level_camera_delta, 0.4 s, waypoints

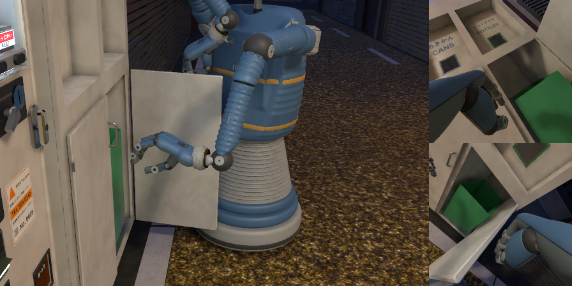R -60 490 2060, 4 95 30, -100 4 0, 0, tips 26 65 197, 38 85 200, 7 85 199, -22 85 194. L -243 702 1578, -76 62 18, 60 78 -18, 34, tips 26 -45 198, 37 -104 200, 7 -105 199, -22 -106 194. Camera 1355, 1 36 93, 100 -3 0

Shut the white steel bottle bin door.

R485500464500500504501t500502499i500498499m500499500r500501500 L500500500500500500499t500500500i500501500m500501500r500500500
